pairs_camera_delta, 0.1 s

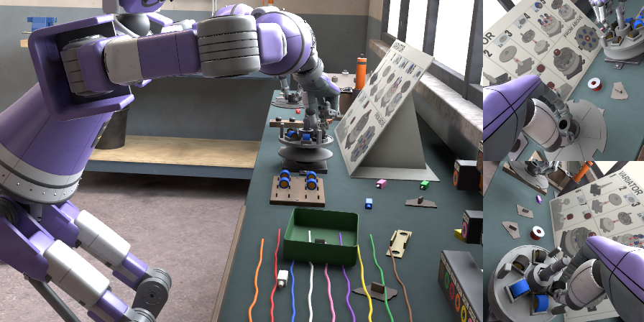R 174 -69 1327, 9 97 20, 59 -22 78, 2, tips 15 34 124, 16 59 125, 6 44 69, -10 40 61. L 139 -175 1610, -3 96 29, -83 -18 53, 16, tips 14 -30 124, 24 -60 125, 7 -61 125, -10 -43 55. Base. Camera 400, 2 -96 -29

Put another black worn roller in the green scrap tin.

R: position x=+0 y=-27 z=-10 rotation rx=+0.0 ry=+0.0 rz=-0.1 grip=-2 thumb thumb_x=+1 thumb_y=+10 thumb_z=-3 index index_x=+1 index_y=-10 index_z=-3 middle middle_x=+0 middle_y=+0 middle_z=-3 ring ring_x=+0 ring_y=+1 ring_z=-3 | L: position x=+0 y=-1 z=-1 grip=-15 thumb thumb_x=+1 thumb_y=-19 thumb_z=-6 index index_x=-2 index_y=+8 index_z=-3 middle middle_x=-1 middle_y=+12 middle_z=-6 ring ring_x=+0 ring_y=+0 ring_z=+0 | base forward=+0 left=+0 turn_left=+0.0
